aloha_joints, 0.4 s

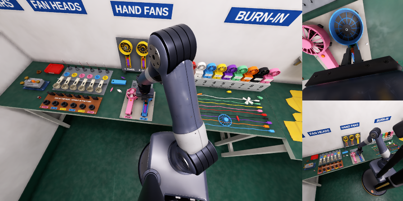R joints -36 45 98 0 37 36, 395 245 55, 0 0 -100, 0 -100 0, 11. Torso joints 535. Base. Camera 7 162 743, 49 6 -87, 11 -99 0
[-0.631, 0.792, 1.712, -0.003, 0.638, 0.635, 0.10, 0.535, 0.000, 0.000, 0.000]

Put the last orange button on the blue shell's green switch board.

[-0.630, 0.807, 1.712, -0.003, 0.623, 0.635, 0.08, 0.535, 0.000, 0.000, 0.000]
